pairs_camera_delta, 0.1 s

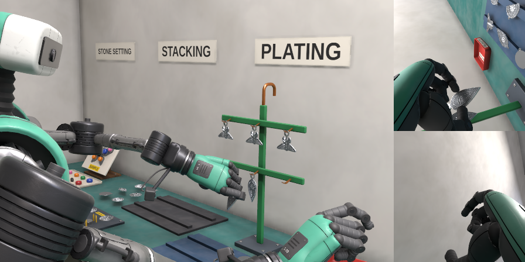R 248 177 708, 93 26 28, 30 -95 -11, 39, tips 15 9 115, 15 84 116, 7 43 74, -10 41 66, -21 39 59. L 92 154 1113, 62 46 63, -66 -10 74, 14, tips 18 -26 107, 18 -66 108, 6 -45 64, -10 -42 57, -22 -41 52. Base. Camera 497, 0 -99 -17

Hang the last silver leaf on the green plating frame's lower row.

R: rotation rx=+0.0 ry=-0.1 rz=+0.0 grip=-1 thumb thumb_x=+0 thumb_y=+1 thumb_z=+0 index index_x=+0 index_y=+0 index_z=+0 middle middle_x=+0 middle_y=+0 middle_z=+0 ring ring_x=+0 ring_y=+0 ring_z=-1 little little_x=+0 little_y=+0 little_z=+0 | L: position x=+36 y=-9 z=-32 rotation rx=+6.2 ry=+1.5 rz=-6.0 grip=-14 thumb thumb_x=+0 thumb_y=-2 thumb_z=-2 index index_x=+1 index_y=+4 index_z=-2 middle middle_x=+0 middle_y=+0 middle_z=+0 ring ring_x=+0 ring_y=+0 ring_z=+0 little little_x=+1 little_y=+1 little_z=+0 | base forward=+0 left=+0 turn_left=+0.0
